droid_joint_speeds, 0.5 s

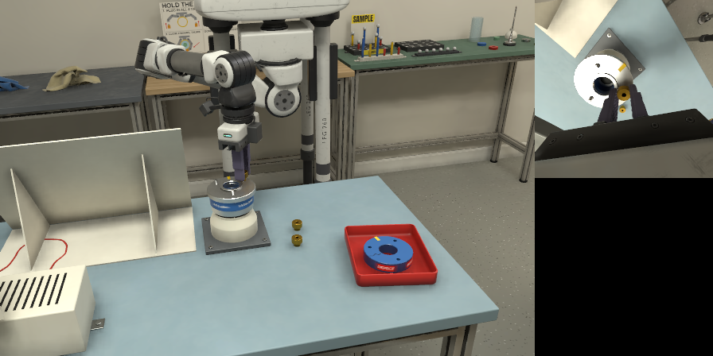R joints 81 112 -76 115 -64 93 154, 628 -131 140, 0 0 -100, -89 45 0, 20. Torso joints 557. Base. Camera 1557 -156 588, -89 7 -45, 10 99 -4

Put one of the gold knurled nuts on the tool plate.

[-0.04, -0.14, 0.09, 0.00, -0.09, 0.13, -0.70, 0.70, -0.002, 0.000, 0.000, 0.000]
